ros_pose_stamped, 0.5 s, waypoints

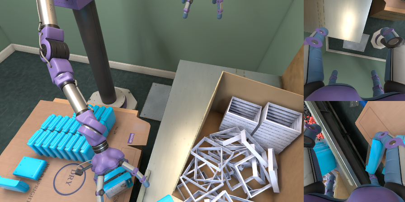R 655 -847 780, 54 -40 -74, 0 88 -48, 195, tips 0 -124 170, 95 -3 181, -4 94 181, -124 0 170. L 737 -37 1171, 0 0 -100, -46 -89 0, 195, tips 0 110 179, 110 0 179, 0 -110 179, -110 0 179. Camera 871 -1023 1615, -24 60 -77, 93 36 -1
right_pose: {position: {x: 0.6551, y: -0.8467, z: 0.7796}, orientation: {x: -0.069, y: 0.930, z: -0.237, w: 0.272}}
right_gripper: {position: 0.1954}
right_thumb: {thumb_x: 0.0000, thumb_y: -0.1240, thumb_z: 0.1697}
right_index: {index_x: 0.0949, index_y: -0.0030, index_z: 0.1811}
right_middle: {middle_x: -0.0040, middle_y: 0.0944, middle_z: 0.1814}
right_ring: {ring_x: -0.1240, ring_y: 0.0000, ring_z: 0.1701}
left_pose: {position: {x: 0.7366, y: -0.0373, z: 1.1706}, orientation: {x: 0.972, y: -0.234, z: 0.000, w: 0.000}}
left_gripper: {position: 0.1954}
left_thumb: {thumb_x: 0.0000, thumb_y: 0.1098, thumb_z: 0.1788}
left_index: {index_x: 0.1099, index_y: 0.0000, index_z: 0.1788}
left_middle: {middle_x: 0.0000, middle_y: -0.1099, middle_z: 0.1788}
left_ring: {ring_x: -0.1099, ring_y: 0.0000, ring_z: 0.1788}

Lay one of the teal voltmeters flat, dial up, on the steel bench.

right_pose: {position: {x: 0.6843, y: -0.8478, z: 0.9685}, orientation: {x: -0.027, y: 0.909, z: -0.284, w: 0.304}}
right_gripper: {position: 0.1829}
right_thumb: {thumb_x: 0.0000, thumb_y: -0.1241, thumb_z: 0.1697}
right_index: {index_x: 0.0843, index_y: 0.0027, index_z: 0.1825}
right_middle: {middle_x: 0.0018, middle_y: 0.0854, middle_z: 0.1834}
right_ring: {ring_x: -0.1244, ring_y: 0.0000, ring_z: 0.1699}
left_pose: {position: {x: 0.7364, y: -0.0374, z: 1.1709}, orientation: {x: 0.972, y: -0.234, z: 0.000, w: 0.000}}
